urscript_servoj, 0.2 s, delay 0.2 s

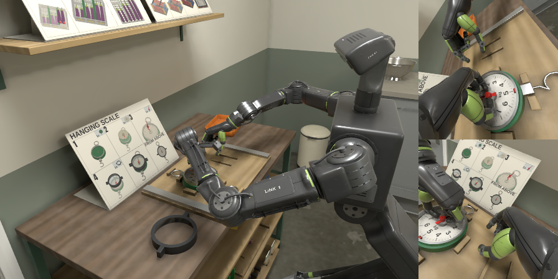R joints 83 47 -90 108 -130 46 -108, 550 -89 907, 10 36 -93, 97 16 17, 26, tips 15 18 124, 15 75 125, 7 43 74, -10 41 66, -22 39 59. L joints 64 20 -52 77 78 -80 -35, 541 37 874, 0 4 -100, -19 98 4, 10, tips 18 -29 106, 18 -64 108, 6 -44 71, -10 -39 62, -22 -40 56. Torso joints 357. Base. Camera 89 935 1521, 37 -81 -45, -91 -40 -2
servoj([1.4457, 0.8121, -1.5657, 1.8791, -2.2692, 0.8064, -1.8929]) # right
rq_move(186) # right
set_thumb([0.015, 0.018, 0.124]) # right
set_index([0.015, 0.075, 0.125]) # right
set_middle([0.007, 0.043, 0.074]) # right
set_ring([-0.010, 0.041, 0.066]) # right
set_little([-0.022, 0.039, 0.059]) # right
servoj([1.1089, 0.3564, -0.9145, 1.3479, 1.3559, -1.3897, -0.6065]) # left
rq_move(229) # left
set_thumb([0.018, -0.029, 0.106]) # left
set_index([0.018, -0.064, 0.108]) # left
set_middle([0.006, -0.044, 0.071]) # left
set_ring([-0.010, -0.039, 0.062]) # left
set_little([-0.022, -0.040, 0.056]) # left
set_torso([0.357])
set_base([0.000, 0.000, 0.0000])

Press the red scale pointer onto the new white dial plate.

rq_move(187) # right
set_ring([-0.010, 0.041, 0.065]) # right
set_little([-0.021, 0.040, 0.059]) # right
servoj([1.1352, 0.3303, -0.9143, 1.3329, 1.3546, -1.4034, -0.5882]) # left
set_index([0.017, -0.064, 0.108]) # left
set_middle([0.006, -0.044, 0.074]) # left
set_ring([-0.010, -0.039, 0.065]) # left
set_little([-0.022, -0.040, 0.059]) # left
set_base([0.000, 0.000, 0.0001])
